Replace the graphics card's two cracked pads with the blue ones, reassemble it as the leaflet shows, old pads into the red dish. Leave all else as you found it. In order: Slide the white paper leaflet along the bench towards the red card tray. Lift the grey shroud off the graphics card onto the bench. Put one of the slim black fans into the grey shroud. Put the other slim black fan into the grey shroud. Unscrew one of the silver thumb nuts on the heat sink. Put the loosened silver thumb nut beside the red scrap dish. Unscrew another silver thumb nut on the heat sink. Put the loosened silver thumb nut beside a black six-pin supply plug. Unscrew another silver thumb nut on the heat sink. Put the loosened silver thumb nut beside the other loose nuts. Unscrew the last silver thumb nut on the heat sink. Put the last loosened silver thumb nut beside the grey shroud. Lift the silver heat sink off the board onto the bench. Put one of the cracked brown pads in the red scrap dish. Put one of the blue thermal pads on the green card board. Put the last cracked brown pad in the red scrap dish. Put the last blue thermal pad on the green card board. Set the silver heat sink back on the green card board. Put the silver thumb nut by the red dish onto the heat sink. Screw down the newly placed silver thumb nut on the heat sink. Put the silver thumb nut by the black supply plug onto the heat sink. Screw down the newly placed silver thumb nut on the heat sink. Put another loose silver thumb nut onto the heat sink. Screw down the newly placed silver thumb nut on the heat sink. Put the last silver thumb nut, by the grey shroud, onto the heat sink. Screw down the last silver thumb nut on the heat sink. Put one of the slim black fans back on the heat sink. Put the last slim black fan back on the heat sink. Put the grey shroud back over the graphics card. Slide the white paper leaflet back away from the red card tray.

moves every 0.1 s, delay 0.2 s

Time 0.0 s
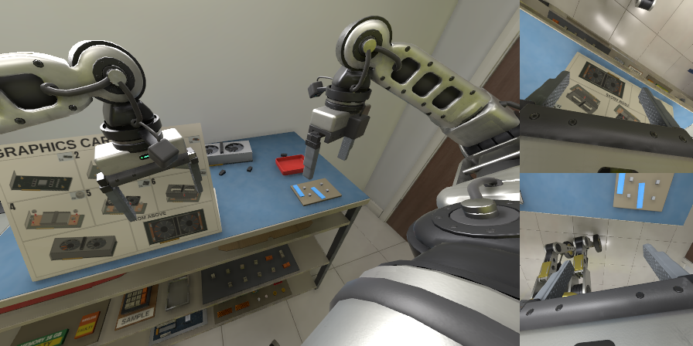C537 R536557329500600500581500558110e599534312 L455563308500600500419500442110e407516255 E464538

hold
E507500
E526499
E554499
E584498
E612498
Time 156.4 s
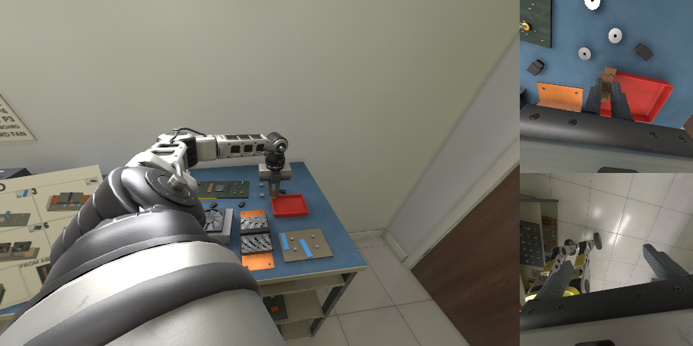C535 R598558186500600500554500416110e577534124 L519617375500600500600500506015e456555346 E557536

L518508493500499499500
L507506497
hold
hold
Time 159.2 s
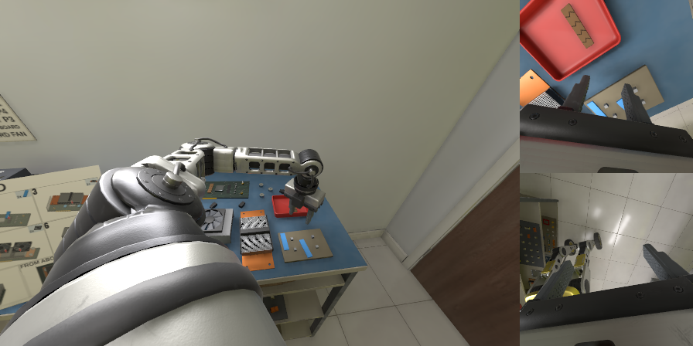C535 R598558186500600500554500416110e577534124 L534618342503600502564500423068e460559346 E557536

L501507467501526499500
L501505482500516500500
L501502493
hold
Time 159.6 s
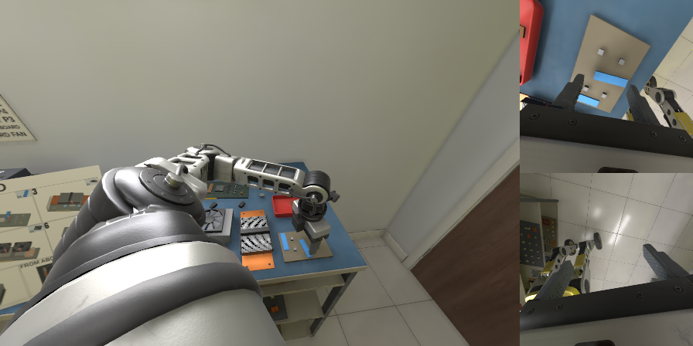C535 R598558186500600500554500416110e577534124 L534620326505600503528501404068e462561345 E557536

L500500500
hold
L501503500499500501500
L502509500498500504500
L502512500498500505500
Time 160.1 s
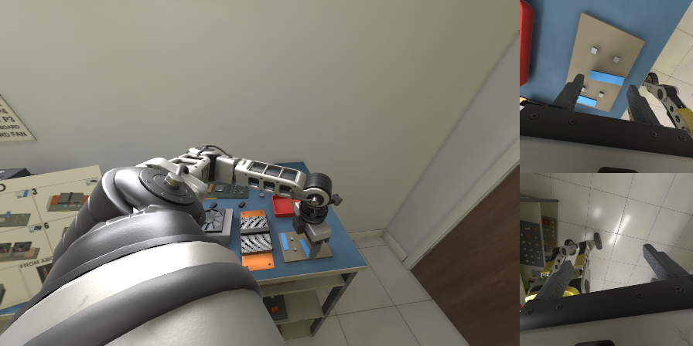C535 R598558186500600500554500416110e577534124 L534621325504600501526500403068e463562345 E557536

L501511500
L500509500
L500506500
L500504500
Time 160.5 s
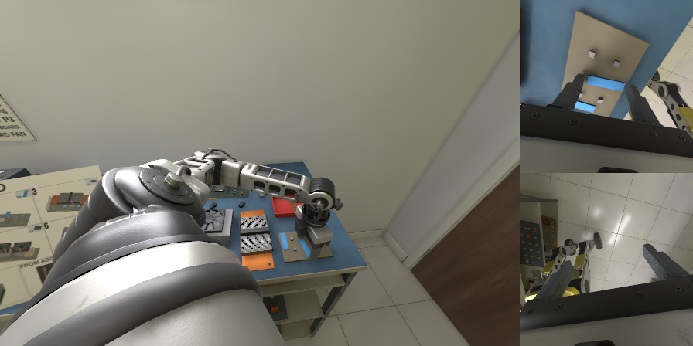C535 R598558186500600500554500416110e577534124 L535625325499600500526500403068e466565344 E557536

hold
hold
L500499500500500500489
hold
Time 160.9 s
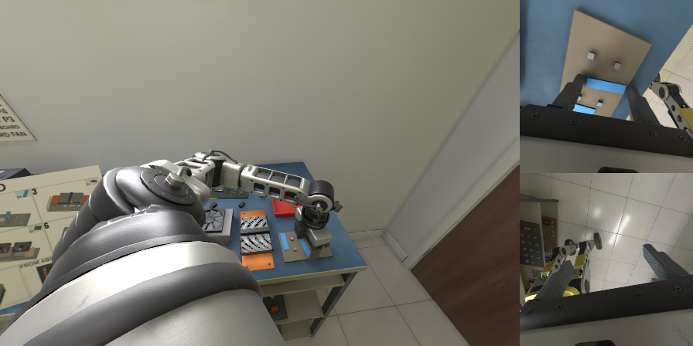C535 R598558186500600500554500416110e577534124 L535626325500600500526500403068e466565344 E557536

L500500500
hold
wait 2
L500496500
L499491501
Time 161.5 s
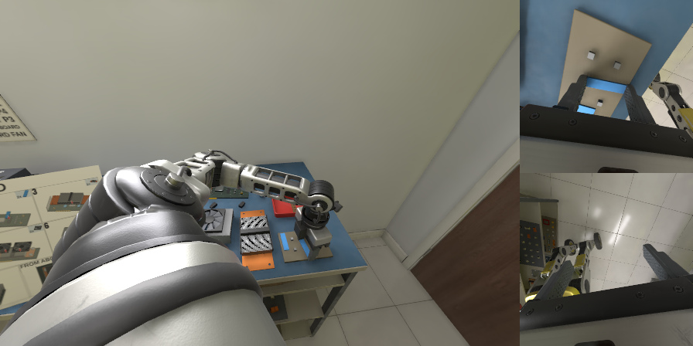C535 R598558186500600500554500416110e577534124 L535626325500600500526500403059e466565344 E557536

L496486505
L490483511500501500500
L477484523500503500500
L465488535500504500500
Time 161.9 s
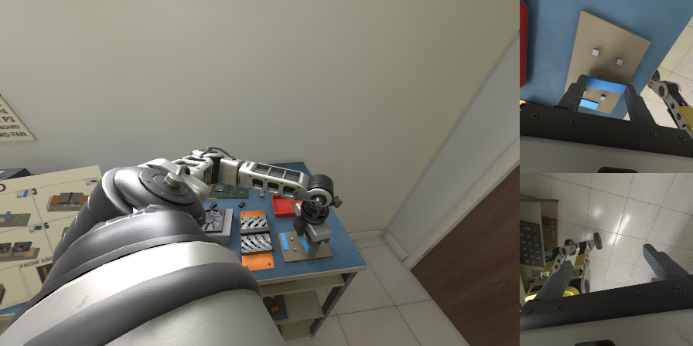C535 R598558186500600500554500416110e577534124 L533621328500600500525500403059e463562345 E557536

L459493542500504500500
L458496543500504500500
L458498544500505500500
L457500544500505500500
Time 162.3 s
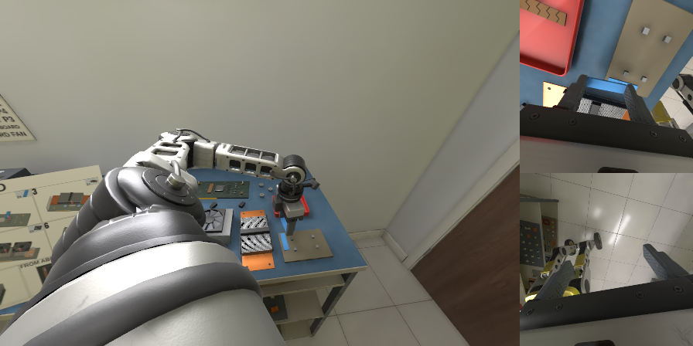C535 R598558186500600500554500416110e577534124 L516617345500600500519500402059e445548345 E557536

L456501544500504500500
L457501543500504500500
L457501543501505500500
L457501544501505500500
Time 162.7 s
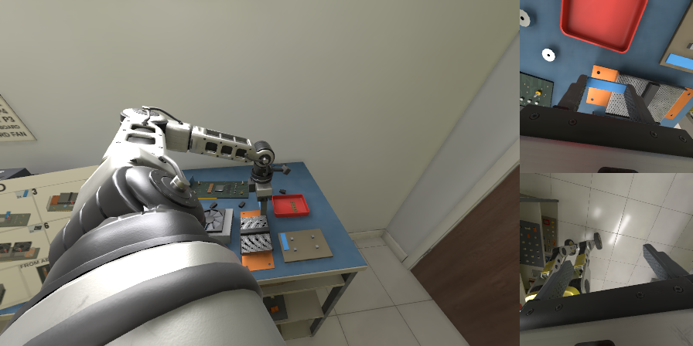C535 R598558186500600500554500416110e577534124 L497617365500600500513500401059e434535341 E557536

L457501544500505500500
L457501543500505500500
L459502542500505500500
L462504538500504501500
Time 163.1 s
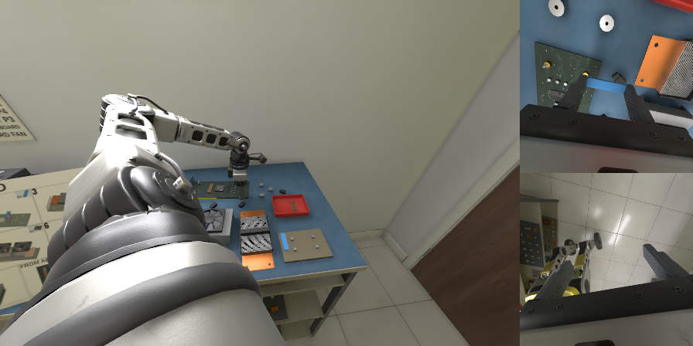C535 R598558186500600500554500416110e577534124 L480618382500600500506500400059e431531339 E557536

L474508526501503501500
L486510514
L495507505
L499502501
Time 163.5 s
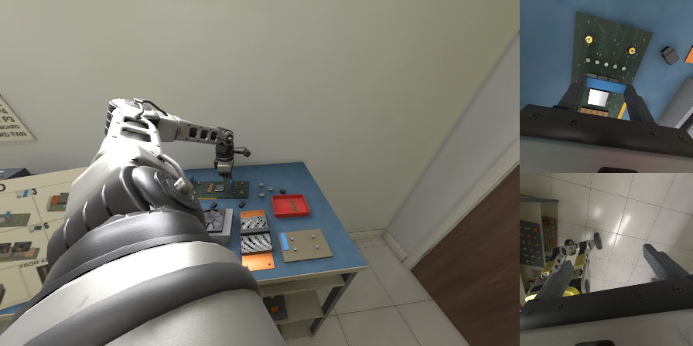C535 R598558186500600500554500416110e577534123 L465621396500600500501500400059e433534340 E557536

hold
hold
L501507500500501500500
L501513501
L500513500499500499500
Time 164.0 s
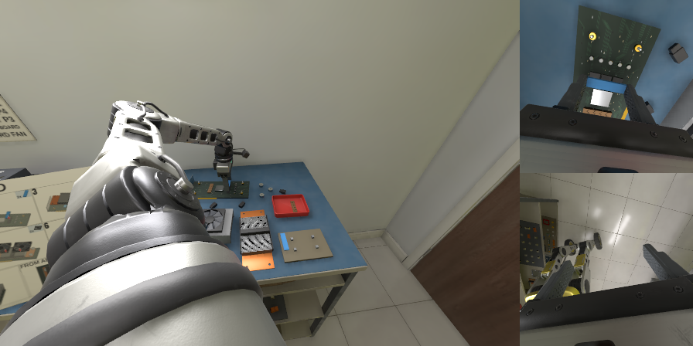C535 R598558186500600500554500416110e577534124 L465621397500600501501501400059e434535341 E557536

L500508500
L500503500500500500500
hold
hold
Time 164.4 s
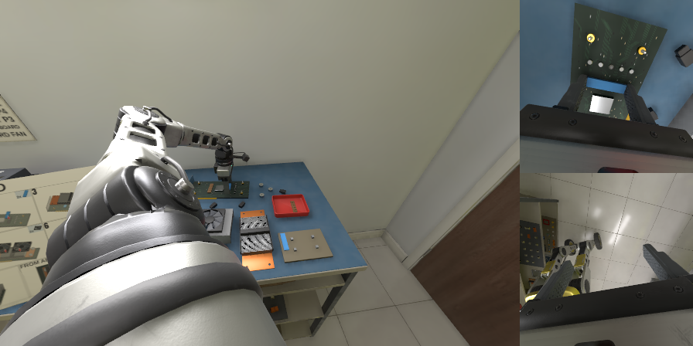C535 R598558186500600500554500416110e577534124 L465626397501600500500500400059e435537341 E557536

hold
L500500500500500500507
hold
hold
hold
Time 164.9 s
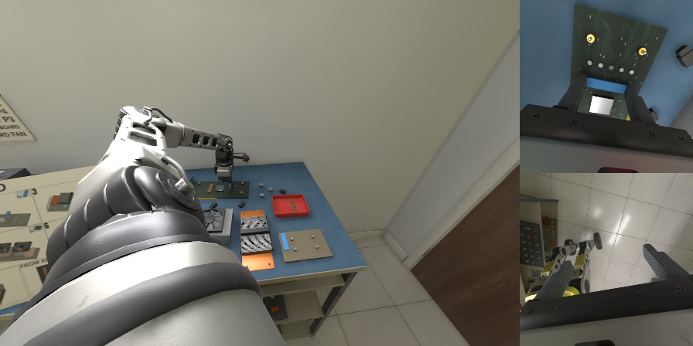C535 R598558186500600500554500416110e577534124 L465626397500600500500500400065e435537341 E557536

L500497500
L500492500
L498489500500492500500
L493490500500477500500
L488493500500464500484
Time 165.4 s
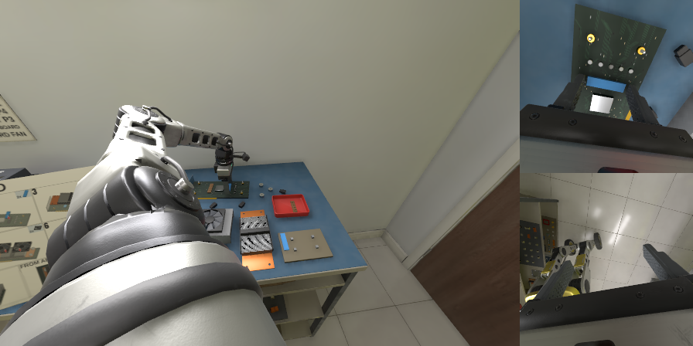C535 R598558186500600500554500416110e577534124 L465625397500600500500500400066e434536341 E557536

L483496500500458500500
L480498500500455500482
L478499500500454500500e493495496
L478500499500454500489
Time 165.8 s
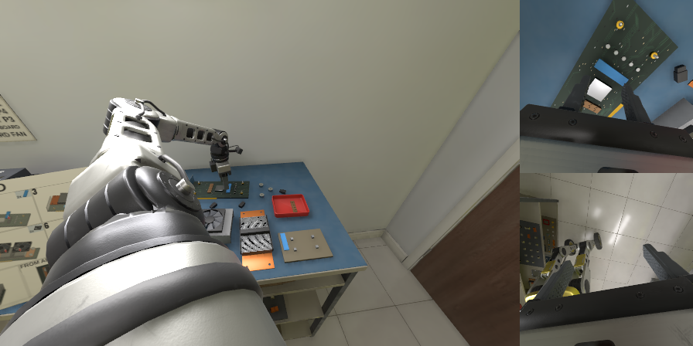C535 R598558186500600500554500416110e577534124 L460621397500600500547500412050e432532340 E557536

L478499500500454500500
L478500500499458501492
L482500500500465500500
L488500500500476500500
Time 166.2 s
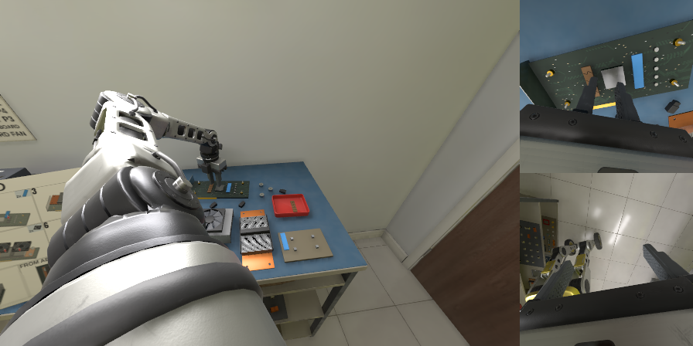C535 R598558186500600500554500416110e577534124 L450621397500600500593500464029e430529338 E557536

L495500500500489500500
hold
hold
hold
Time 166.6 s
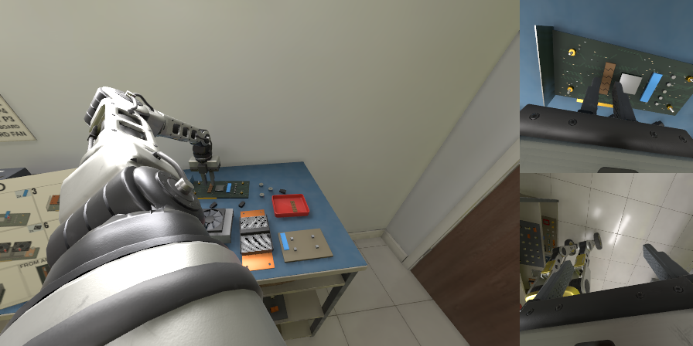C535 R598558186500600500554500416110e577534124 L445621397500600500600500501021e429528337 E557536

L500508500500501501500
L500515500
L500514500500501500500
L500507501
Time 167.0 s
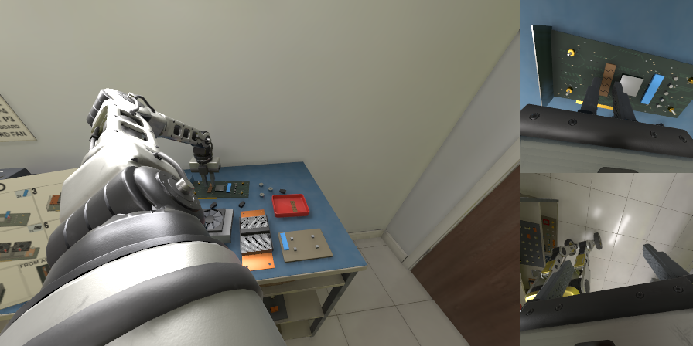C535 R598558186500600500554500416110e577534124 L445623397500600500600500500021e430528338 E557536

L500503500
hold
hold
L500500500500500500479
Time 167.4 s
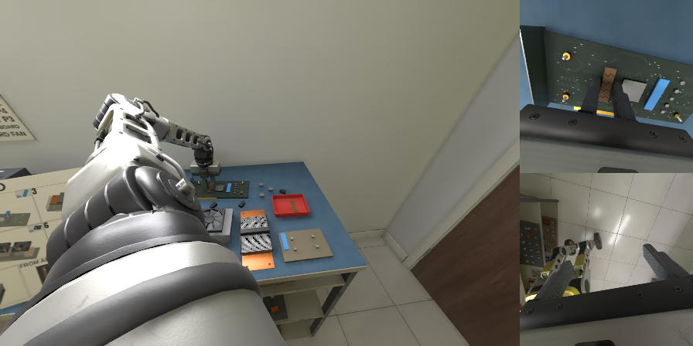C535 R598558186500600500554500416110e577534124 L445626397500600500600500499021e431531339 E557536

hold
hold
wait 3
L500495500
L501490500
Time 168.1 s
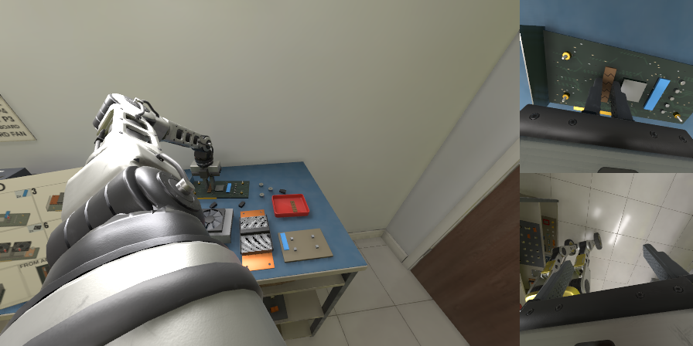C535 R598558186500600500554500416110e577534124 L445626397500600500600500499015e431531339 E557536

L508487498
L517488494
L531490489500499500500
L544492484
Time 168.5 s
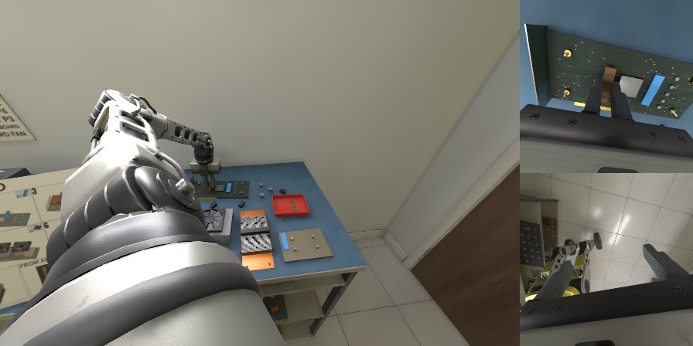C535 R598558186500600500554500416110e577534124 L447622396500600500600500499015e430528338 E557536

L552495482499498500500
L555497481
L555499481500499500500
L555500481500498500500
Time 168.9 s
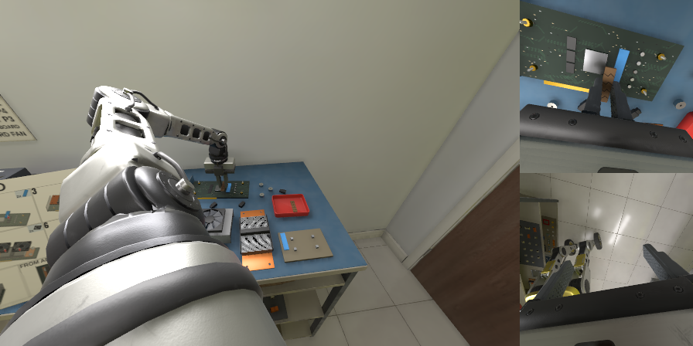C535 R598558186500600500554500416110e577534124 L464619390499600500600501501015e430528338 E557536

L555500481
L555500481500498499500
L555501481
L555501481500499500500
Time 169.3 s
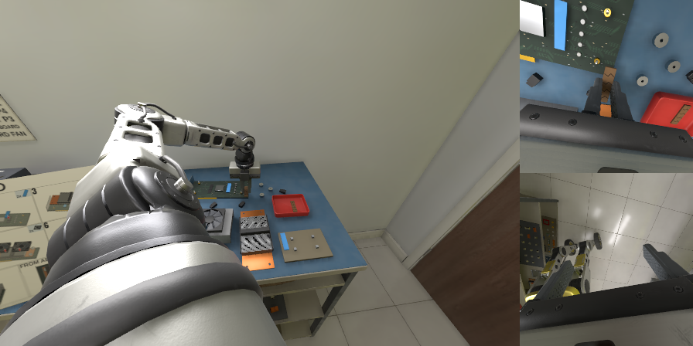C535 R598558186500600500554500416110e577534124 L492618380499600500600501504015e438540343 E557536

L553501482500499500500e533527508
L548501483500498500500e534520507
L534503488e526515504
L520505493
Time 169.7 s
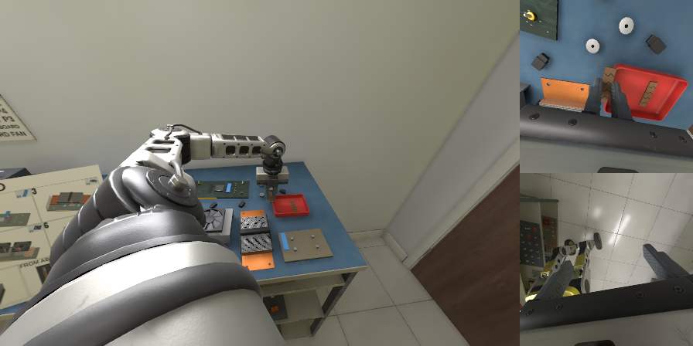C535 R598558186500600500554500416110e577534124 L516619372500600500600500506015e452552346 E557536

L508504497
L502501499
hold
hold
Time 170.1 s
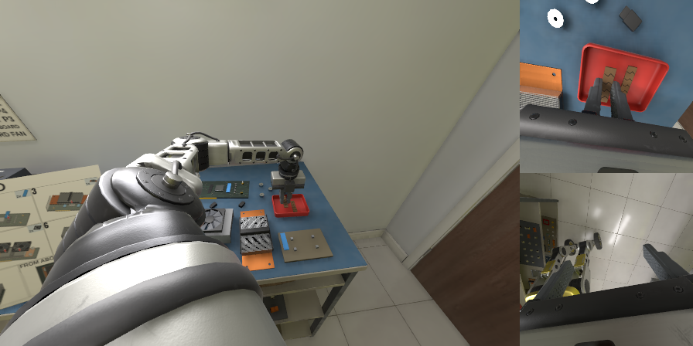C535 R598558186500600500554500416110e577534124 L524620369500600500600500507015e456555346 E557536

L499507501
L500513501
L500514500
L500512500
L500509500
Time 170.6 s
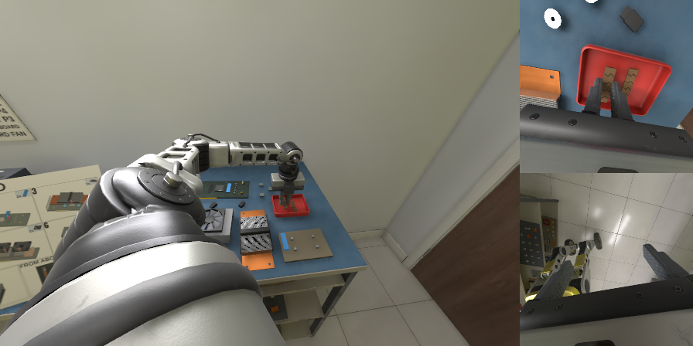C535 R598558186500600500554500416110e577534124 L524624370500600500600500507015e457556346 E557536

L500505500
L500502500
hold
hold
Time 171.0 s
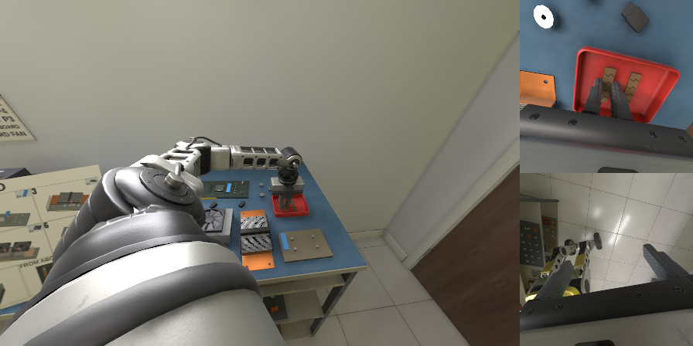C535 R598558186500600500554500416110e577534124 L523627370500600500600500507015e457557346 E557536

L500500500500500499515
L500500500500500499509
hold
hold
L500498500
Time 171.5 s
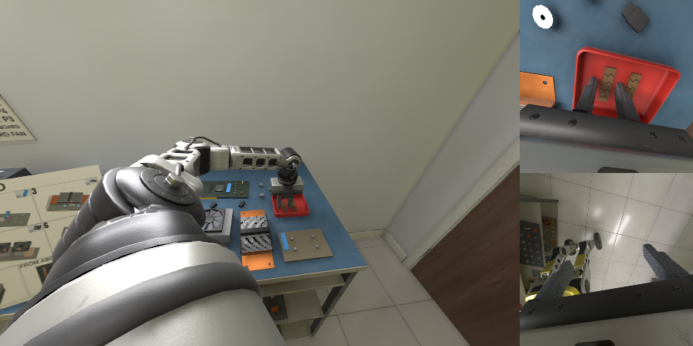C535 R598558186500600500554500416110e577534124 L523627370501600500600500507023e457557346 E557536

L500494500
L500489498500506500500
L499484494500517500500
L498482483501529499514
